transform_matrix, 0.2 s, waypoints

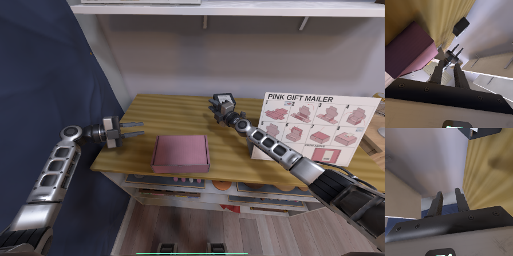R 634 -94 950, 84 53 -9, -7 -6 -100, 30. L 469 211 955, 39 -89 -25, 55 1 84, 26. Base. Head 0 48. Camera 119 0 1346, 67 0 -74, 0 -100 0
right matrix: 0.532 -0.066 0.844 0.634 -0.847 -0.060 0.529 -0.094 0.016 -0.996 -0.088 0.950; gripper: 0.030
left matrix: 0.739 0.548 0.392 0.469 0.463 0.009 -0.886 0.211 -0.489 0.836 -0.248 0.955; gripper: 0.026
base: 0.000 0.000 0.000
head: 0.000 0.837

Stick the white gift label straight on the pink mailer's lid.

right matrix: 0.130 0.001 0.991 0.660 -0.991 0.010 0.130 -0.168 -0.010 -1.000 0.002 0.926
left matrix: 0.743 0.540 0.395 0.468 0.464 0.009 -0.886 0.211 -0.482 0.842 -0.243 0.955
base: 0.000 0.000 -0.001
head: -0.005 0.837
